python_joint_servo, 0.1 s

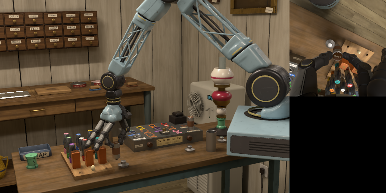R joints 9 41 2 107 -3 32 -68, 695 -84 128, 0 0 -100, 46 89 0, 27, tips 0 -27 174, 30 126 155, 0 23 177, -30 126 156. Torso joints 562. Base. Camera 44 1346 669, 33 -92 -21, -94 -33 -3
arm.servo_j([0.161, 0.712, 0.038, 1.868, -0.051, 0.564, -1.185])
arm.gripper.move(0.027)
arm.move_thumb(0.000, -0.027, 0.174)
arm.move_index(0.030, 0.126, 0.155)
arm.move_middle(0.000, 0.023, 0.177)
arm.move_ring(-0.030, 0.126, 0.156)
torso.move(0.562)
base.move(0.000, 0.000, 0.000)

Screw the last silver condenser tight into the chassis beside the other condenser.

arm.servo_j([0.273, 0.673, 0.065, 1.927, -0.083, 0.545, -1.368])
arm.gripper.move(0.012)
arm.move_thumb(0.000, 0.014, 0.152)
arm.move_middle(0.000, -0.037, 0.134)
